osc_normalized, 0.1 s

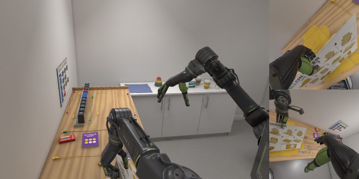R 428 -195 454, 0 0 -100, 100 0 0, 96, tips 15 -12 123, 21 106 124, 4 106 125, -13 107 122, -28 104 102. L 570 39 253, -45 -19 -87, -80 -35 49, 24, tips 15 -28 124, 21 -68 125, 3 -65 125, -12 -62 121, -28 -66 110. Base. Camera 356 567 781, 29 -89 -35, -95 -32 3

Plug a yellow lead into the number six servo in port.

[0.000, 0.000, 0.000, 0.000, 0.000, 0.000, -1.00, 0.000, 0.000, 0.000, 0.000, 0.000, 0.000, 0.000, 0.000, 0.000, 0.000, 0.000, 0.000, 0.000, 0.000, 0.000, 0.000, 0.000, 0.000, 0.000, 0.000, 0.000, 0.50, 0.000, 0.000, 0.000, 0.000, 0.010, 0.001, 0.000, 0.000, 0.000, 0.000, 0.000, 0.000, 0.000, 0.000, 0.000, 0.000, 0.000, 0.000]
